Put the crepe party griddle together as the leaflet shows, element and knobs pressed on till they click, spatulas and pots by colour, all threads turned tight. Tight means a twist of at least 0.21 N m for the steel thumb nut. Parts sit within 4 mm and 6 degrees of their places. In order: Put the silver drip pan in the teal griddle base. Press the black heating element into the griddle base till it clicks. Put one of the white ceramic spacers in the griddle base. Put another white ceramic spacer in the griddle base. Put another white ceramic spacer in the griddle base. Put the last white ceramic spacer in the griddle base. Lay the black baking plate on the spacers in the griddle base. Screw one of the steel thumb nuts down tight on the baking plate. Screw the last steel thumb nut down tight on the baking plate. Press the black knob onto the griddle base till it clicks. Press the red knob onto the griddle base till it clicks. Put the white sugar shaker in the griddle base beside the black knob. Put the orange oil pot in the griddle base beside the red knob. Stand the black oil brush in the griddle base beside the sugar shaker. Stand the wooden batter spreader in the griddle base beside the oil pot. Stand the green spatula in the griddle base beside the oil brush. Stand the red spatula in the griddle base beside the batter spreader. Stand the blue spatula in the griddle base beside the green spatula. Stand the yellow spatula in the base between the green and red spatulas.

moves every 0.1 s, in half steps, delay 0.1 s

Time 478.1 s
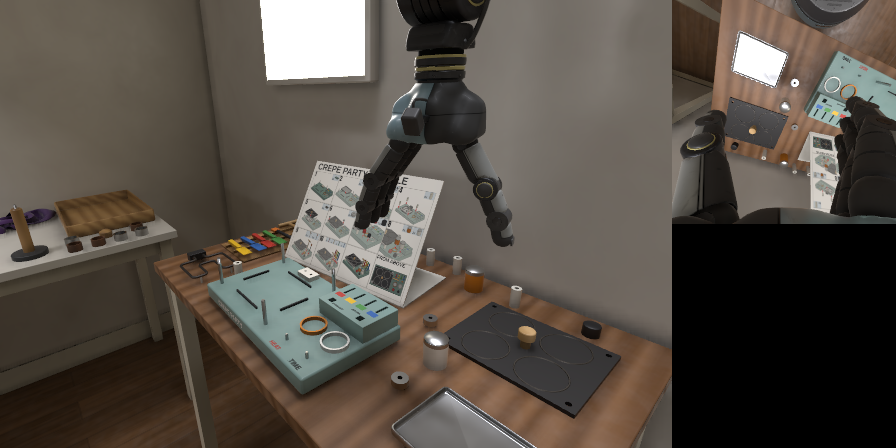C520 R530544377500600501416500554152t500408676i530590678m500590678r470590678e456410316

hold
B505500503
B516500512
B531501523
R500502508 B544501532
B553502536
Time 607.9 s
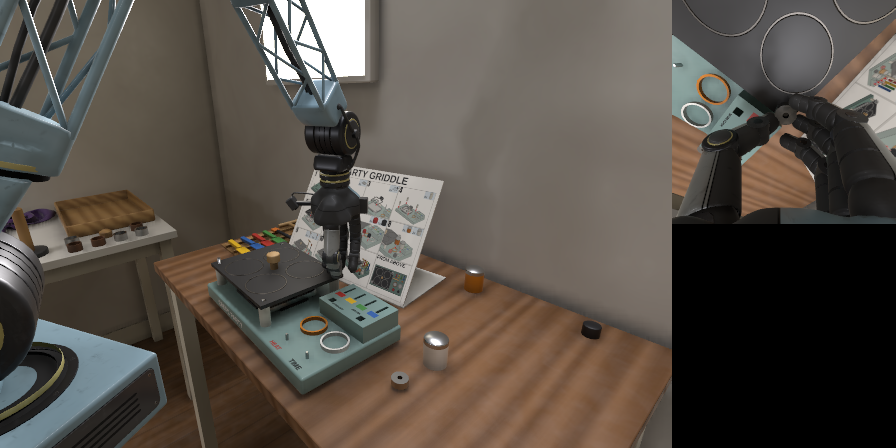C520 R496591439501600502539498592016t500482674i530515677m500521678r470505673e453439369

R492498498500590498500
R492498500500590498500
R492498500500588500500
R492498502500588500500
R492498504500590500500
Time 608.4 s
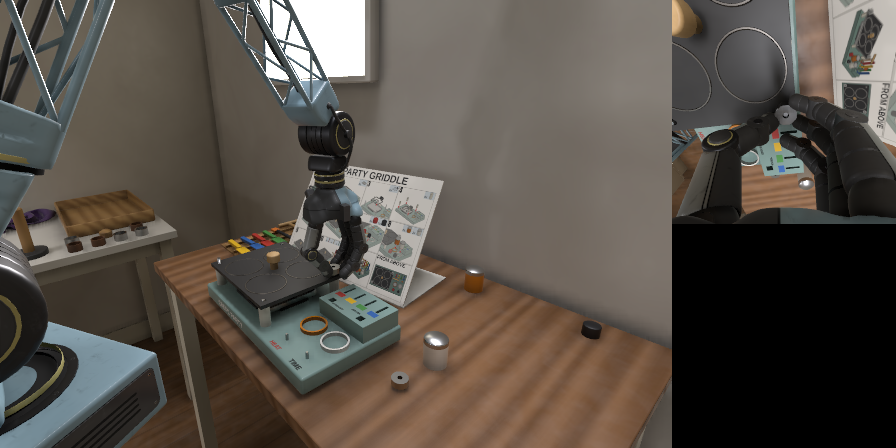C520 R494591438502600501595497532016t500482674i530515677m500521678r470505673e444438375

R492498504500590500500
R494498506500590500500
R494498508500588500500e480502520
R496496508500586500500e482502520
R496498508500582500500e480502520
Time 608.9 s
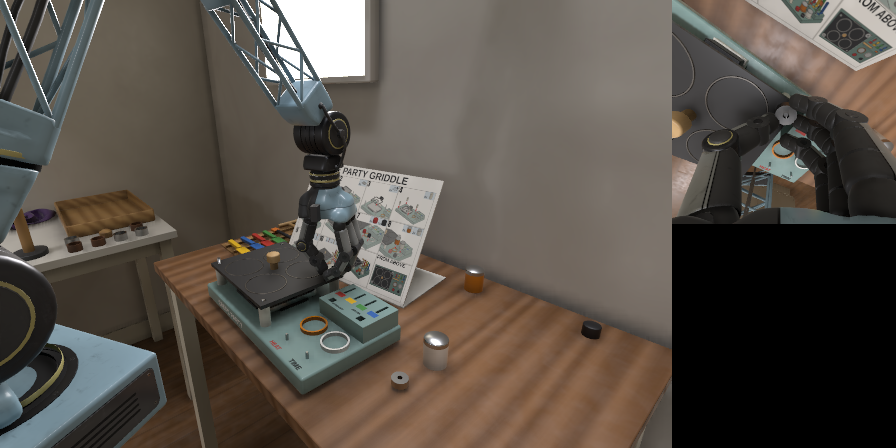C520 R492591438502600499587498451016t500481675i530515677m500521678r470505673e438438381

R498498508500578498500e482504520
R500496508500574500500
R500498508500574500500
R500498508500574500500
R502496506500574500500
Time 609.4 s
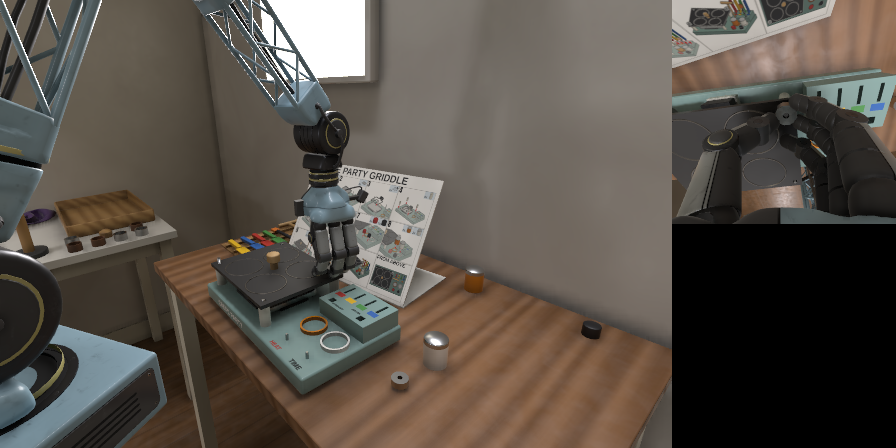C520 R491592440500600498527498404016t500482674i530515677m500521678r470505673e433439386

R502498506500572500500
R504498506500572498500
R504496506500574498500
R504496504500574500500
R506498504500574500500
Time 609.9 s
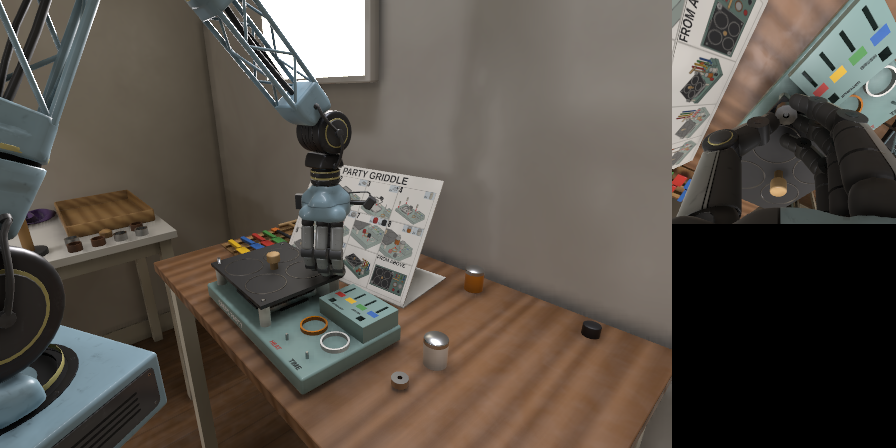C520 R492592442499600498465498406016t500482674i530515677m500521679r470505673e428441392

R504498504500570500500
R504496502500556500500
R504496500500538500500t500517493i500491497m500483494r500501501e478508519
R502496498500518498500t500514494i500493497m500485494r500503501
R500496498500506498500t500516494i500492497m500483494r500501501
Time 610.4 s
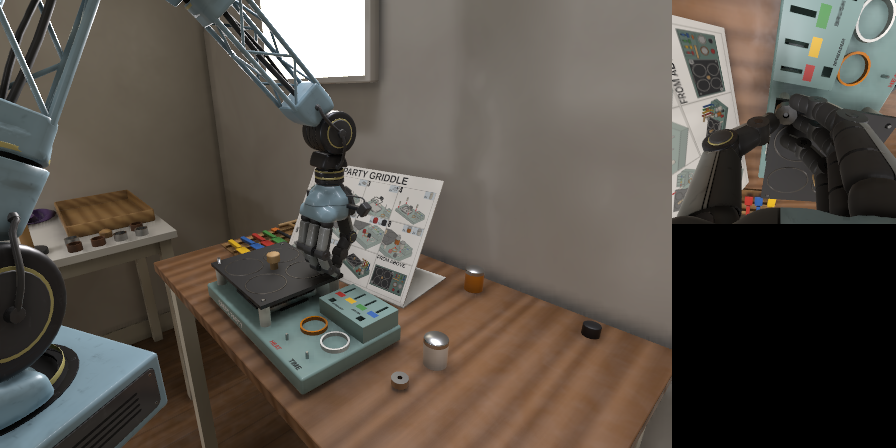C520 R492592443498600499428498430017t500481675i530515677m500521679r470507674e424443397

Rt500519492i500490496m500482493r500499500
Rt500521491r500498499
R502498496t500515494i500493497m500487495r500499499
R508498490500502500500t500504498i500498499m500496499r500501500
R512496486498500500500t500499500i500501500m500501500r500502501e494502508
R508498486498486500500t500499500r500503501e490504510
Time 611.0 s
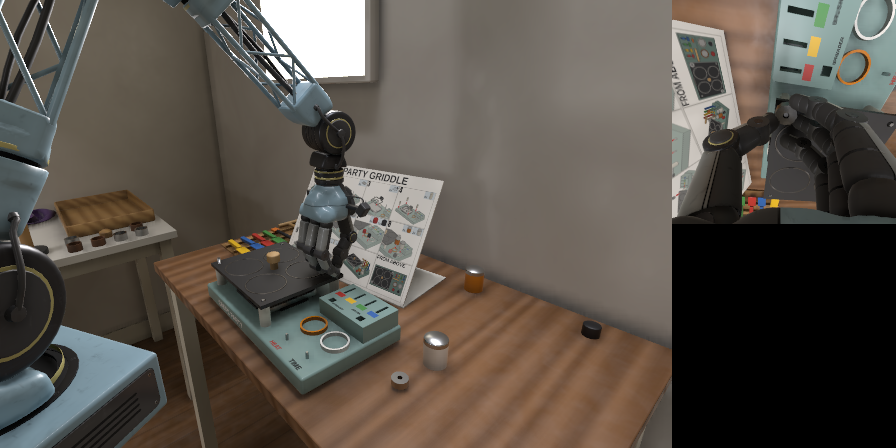C520 R493591443498600499428498431019t500481675i530515677m500523679r470506674e423443398

R502500492500462500500t500500499i500502500e498498500
R498500494500432500500t500500499i500502500m500499499r500503500e510492484
R496500496500408500500t500499499i500504500m500502499r500504500
R494500496500400500500t500494500i500508501m500505499r500512502
R492500494500400500500t500489500i500512501m500509499r500518503
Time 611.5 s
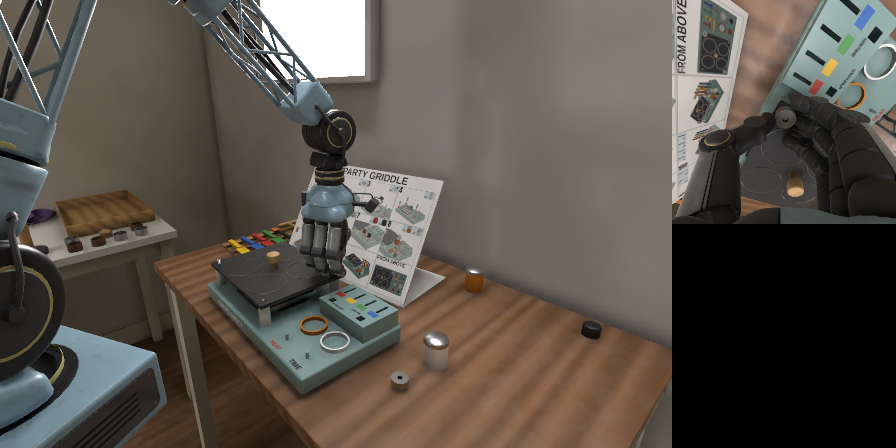C520 R493591441499600498475498403026t500476675i530518677m500526679r470510674e426442394

R492500494500402500500t500487500i500511501m500508500r500518503
R496500492500406500500t500493500i500508501m500503500
R498500492500406500500t500498500m500499500r500507501
R502500492500406500500i500502500
R504500492500408502500
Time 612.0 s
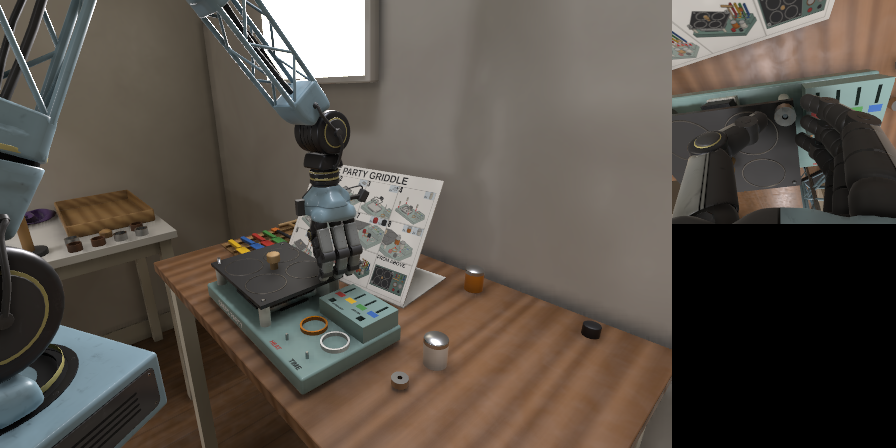C520 R492591439502600498562497421043t500466676i530530678m500532678r470529678e431439387

R506500494500412502500
R506500496500420500500
R502500498500442500500
R500500498500472500500
hold
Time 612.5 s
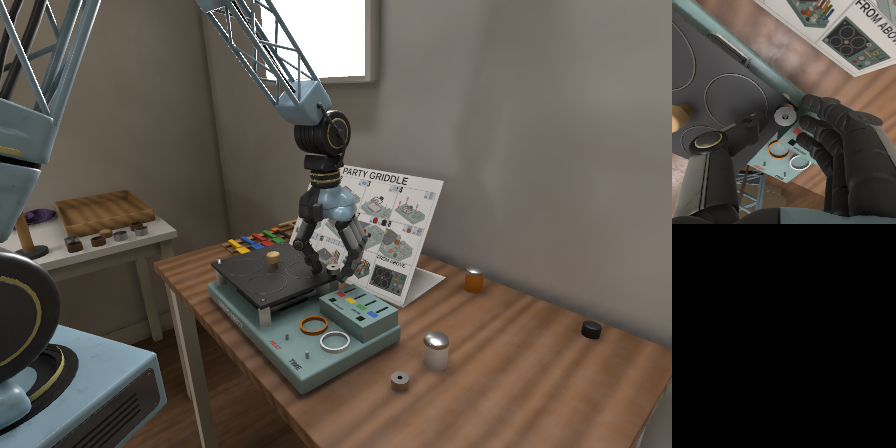C520 R493591438503600499598497478042t500466676i530531678m500532678r470530678e436438382

R500498500
hold
Rt500502500i500497500m500497500r500498500
R500500502500504500500t500506500i500494500m500493500r500494500
R498500502500506500500t500509500i500490500m500490500r500491500
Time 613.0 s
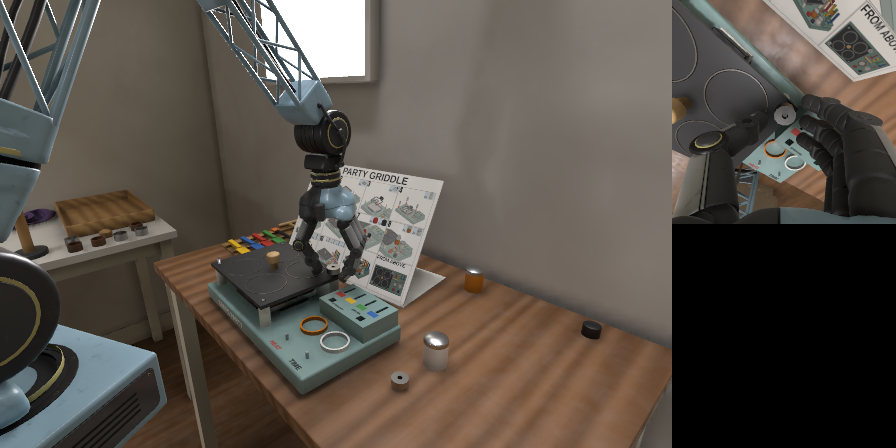C520 R493591438503600499598497479040t500467676i530530678m500530678r470530678e436438382

R498500500500508500500t500511500i500489500m500489500r500489500
R498498500500518500500t500511500i500488500m500488500r500489500
R498498502500534500500t500510500i500495500m500500499r500496500
R496500502500550500500t500499500i500495500m500501499r500496500
R496500504500564500500t500504499i500499500m500494498r500499500e490502512
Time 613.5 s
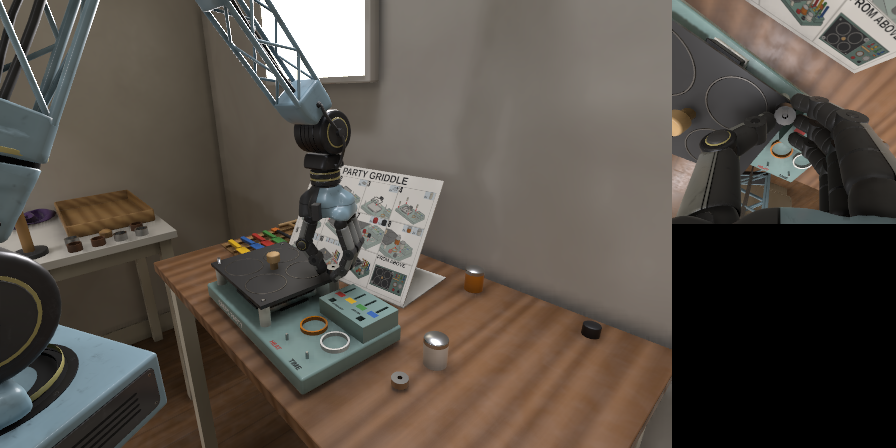C520 R493591439502600499591497460022t500478676i530516678m500523679r470517678e434438384

R498500506500572500500t500512495i500494498m500487497r500494498
R496500506500574500500t500522490i500490495m500484495r500490496
R496500508500574500500t500524488i500489495m500483494r500489495
R498500508500574500500t500523489i500489496m500481494r500491497
R500498506500574498500
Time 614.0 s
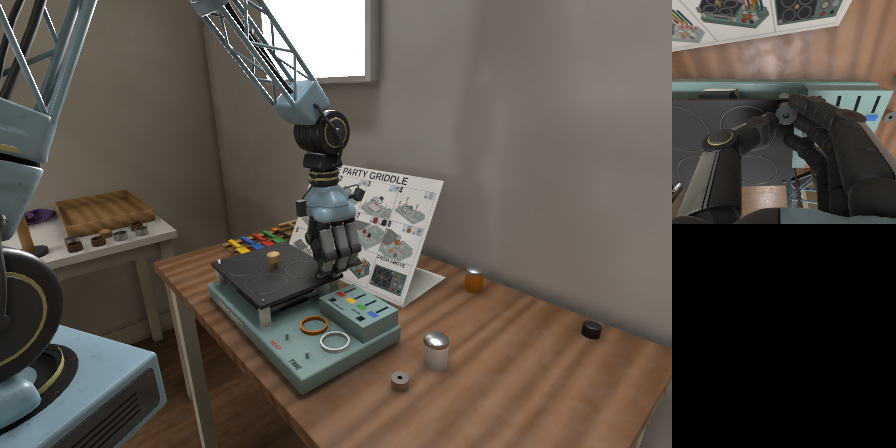C520 R491591440500600498546498411017t500482674i530513677m500523679r470507674e430440389

R500498506500574498500m500480493r500498500
R502498506500566500500t500521490
R502498504500546500500
R502498502500532500500
R500500498500488500500
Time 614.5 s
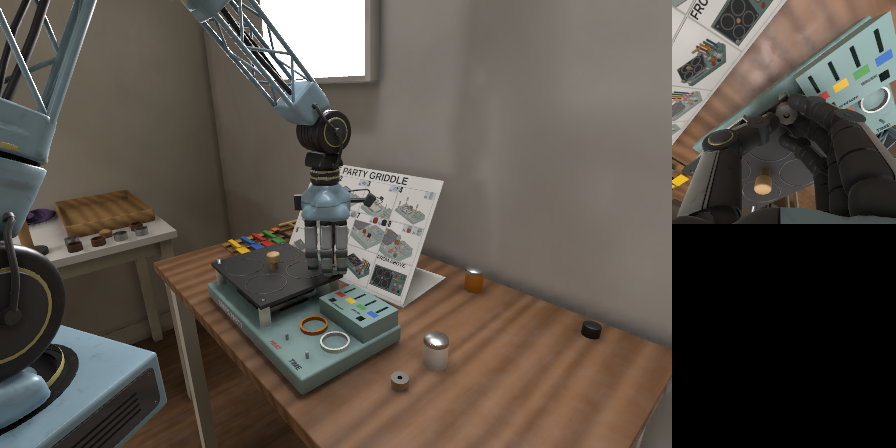C520 R491591442500600497493497400017t500482674i530513677m500523679r470504673e426441394

hold
hold
hold
hold
Rt500510496i500494498m500489497
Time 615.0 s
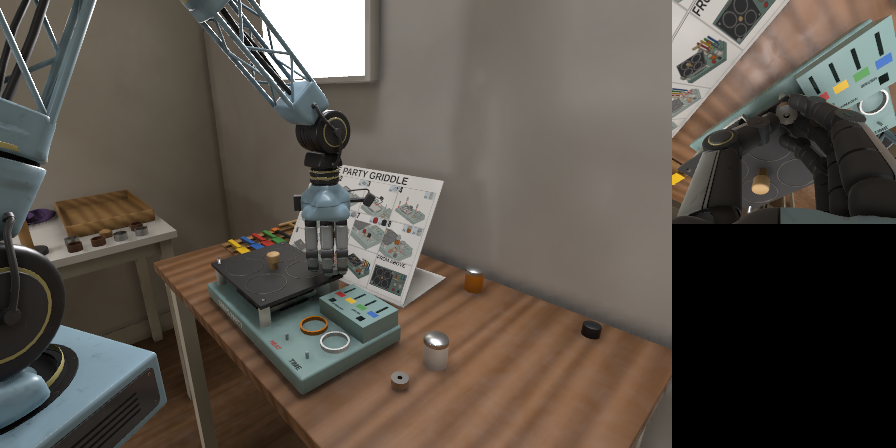C520 R491591441500600497501497400017t500482674i530514678m500523679r470504673e426441393

R500496500t500501500i500499500m500499500
R500494500t500499500i500501500m500501500r500501500
R500492500
R500482500t500500499i500501499m500500499r500502500
R502474496t500500499i500500499m500500499r500502500
R508468480500498500500t500495500i500505500m500504500r500506501
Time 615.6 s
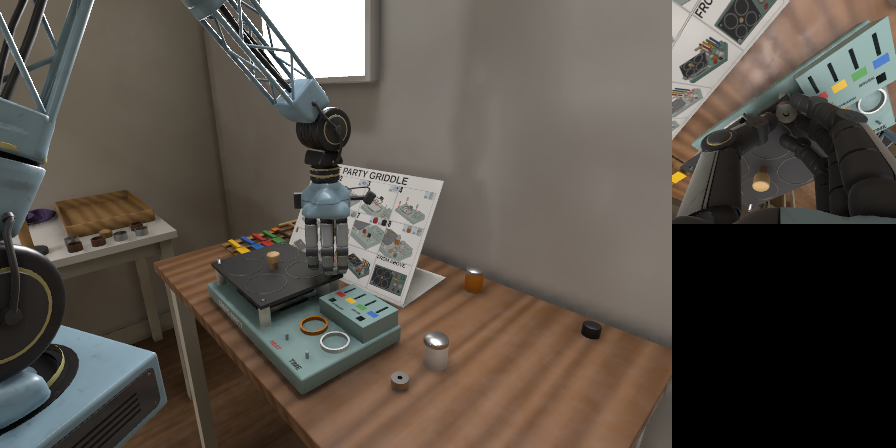C520 R491589441500600497501497400020t500481675i530516678m500524679r470505673e425440391

R519466460500494500500t500490501i500511501m500507500r500517503
R534472433500482500500t500487501i500514500m500509499r500521503
R544484411500468500500t500486501i500515500m500510499r500522503
R550494399500456502500t500486501i500514500m500511499r500519502
R550498397500448502500t500486500i500513500m500511500r500516501
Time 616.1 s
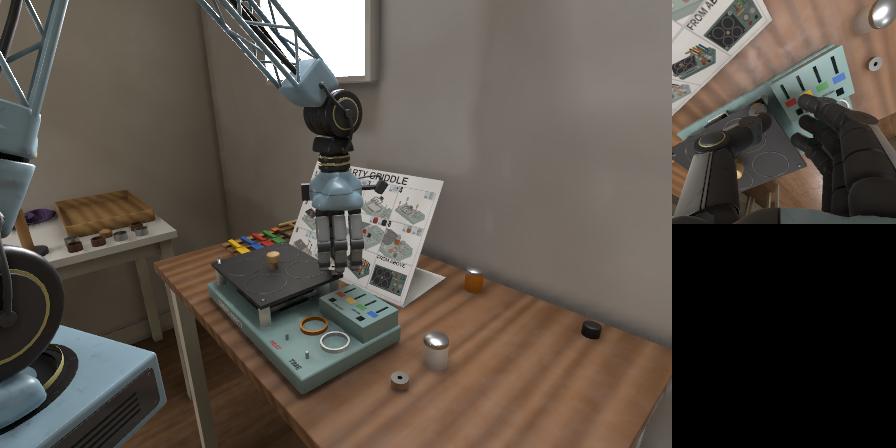C520 R501582422500600498524498403047t500465676i530533678m500536678r470530677e429435378

R548500401500444500500t500488500i500511500m500510500r500513501
R546500405500442500500t500492500m500506500
R546502405500442500500t500496500m500502500
R546504405500444500500
R544518407500446500500m500499500
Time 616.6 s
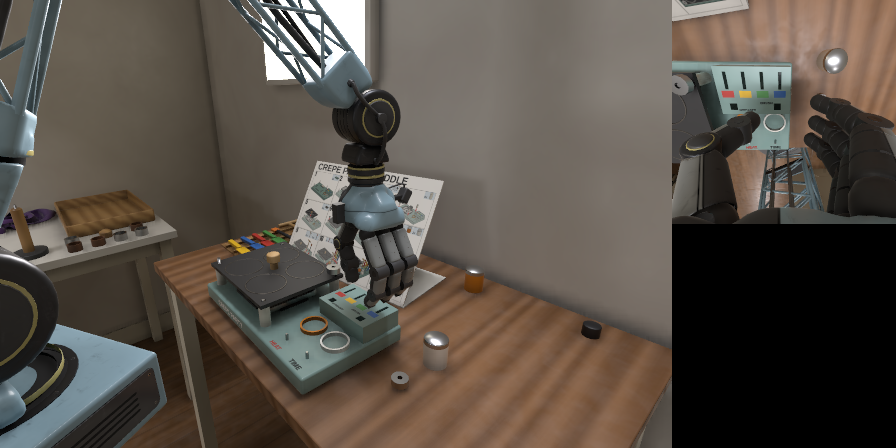C520 R513582398501600499566498425066t500455676i530543678m500544678r470543678e436432366

R542536415498448500500
R531564439498454500500
R519586466500462500500
R506584486500476498500
R500566496
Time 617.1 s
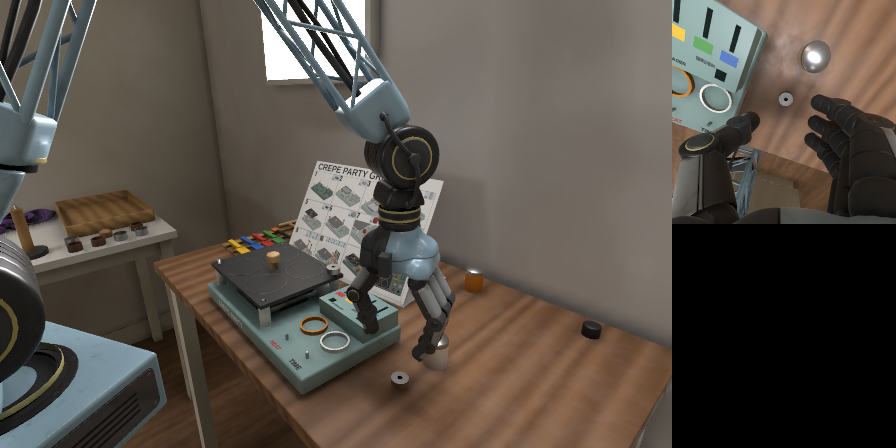C520 R521600381501600499592498460066t500454676i530543678m500544678r470543678e452438367

R498536498500498498500
hold
hold
R498498502
hold
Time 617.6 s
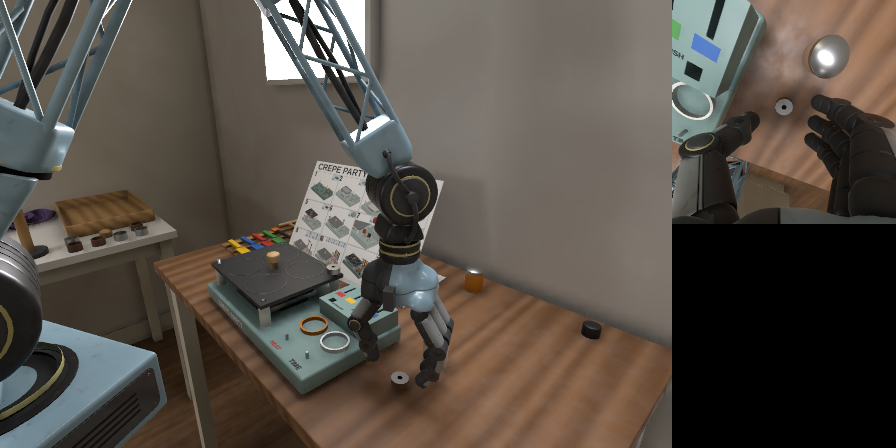C520 R521604381502600499592498461066t500454676i530543678m500544678r470543678e455440368

hold
R502510502t500503500i500497500m500497500r500497500
R504520504t500507500i500494500m500493500r500493500
R506528506t500510500i500490500m500490500r500490500
R504532504t500512500i500489500m500489500r500488500
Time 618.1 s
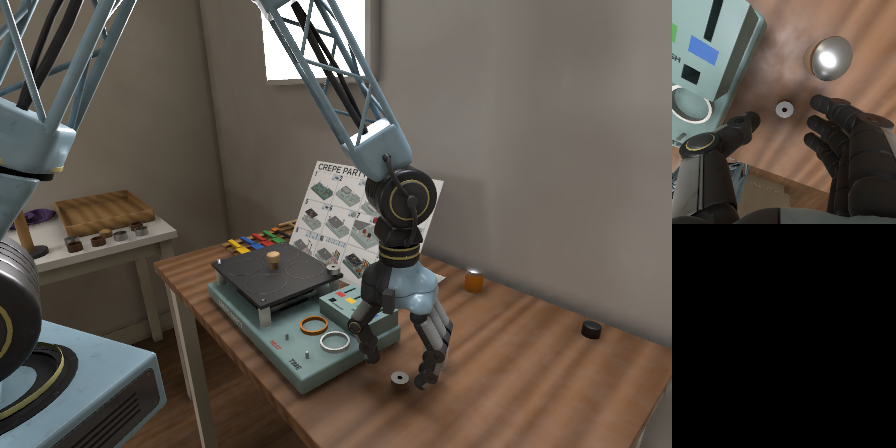C520 R522608382502600499592498461056t500459676i530539678m500538678r470538678e458442370

R500530502t500512500i500488500m500488500r500488500
R500526500t500512500i500488500m500488500r500488500
R500518500t500512500i500488500m500488500r500488500
R500512500t500502500i500499500m500499500r500499500
Rt500504499i500499499m500498499r500498499
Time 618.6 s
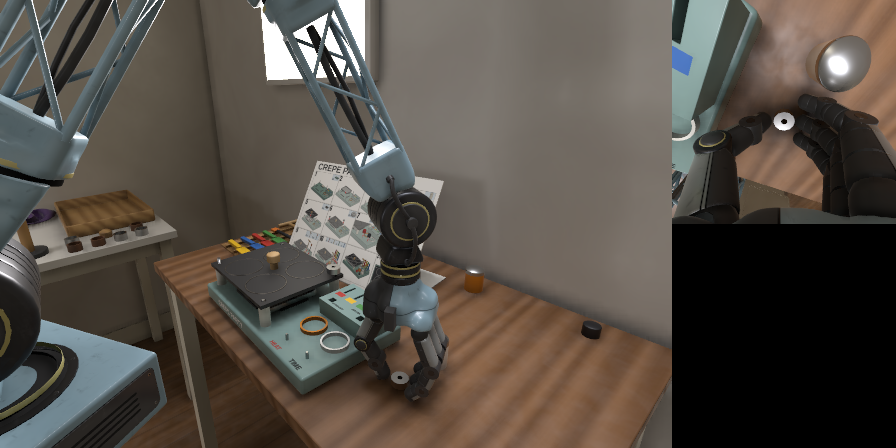C520 R522614382502600499592498461027t500474676i530523678m500524678r470522678e463445372

Rt500506498i500499499m500497499r500498499
R500498500t500511497i500494499m500493499r500494499
R500492500t500509497m500494499r500494499
R500472500500494500500t500507498m500493498
R500448500500482500500t500505499m500491498
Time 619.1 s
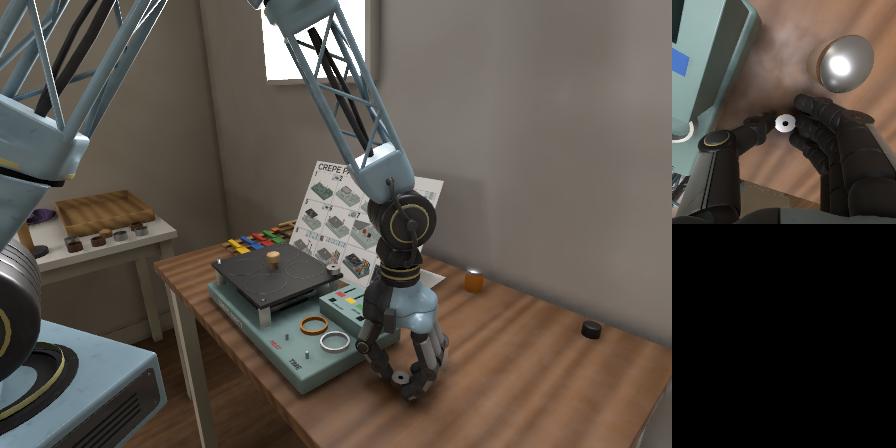C520 R522613382502600499592498461024t500478675i530519677m500525679r470518677e461444371

R498424500500464500500t500501500i500501500m500492498r500501500
R496414500500448500500t500503499r500501500
R492416506500440502500t500504499i500500501m500491497r500499500
R484426514498438502500t500506498i500499500
R475438521498438500500t500507498i500498500
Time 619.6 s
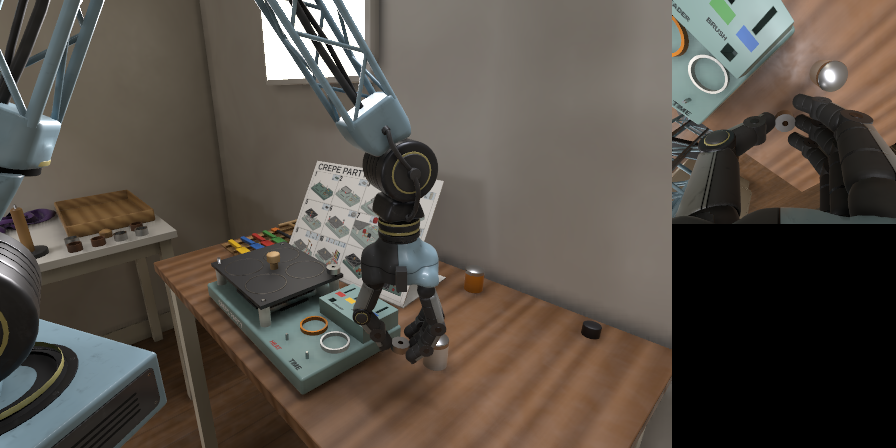C520 R520593383502600500600498503024t500477675i530520677m500524679r470517677e447434359

R467446525500436500500i500498499
R463456529500436502500t500508497i500498499m500491497r500499499
R461466531500438502500t500508498
R459476533500438502500m500490497r500499500
R459480533500438502500
